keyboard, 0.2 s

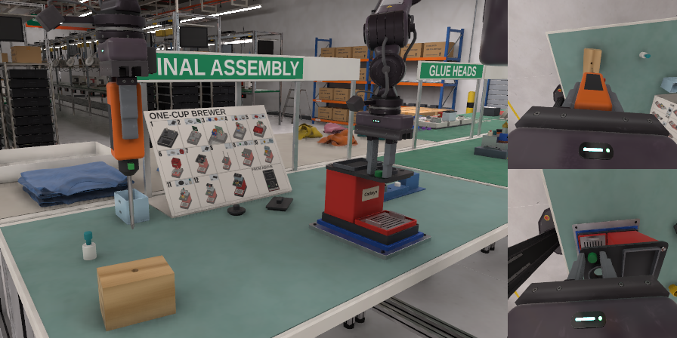R 270 202 856, 0 100 0, -61 -1 79, 28. L -182 81 593, 0 100 0, -45 0 89, 42. Base. Camera 374, 0 23 97, 100 -1 0

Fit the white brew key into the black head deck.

R> d1 r13 L> x10
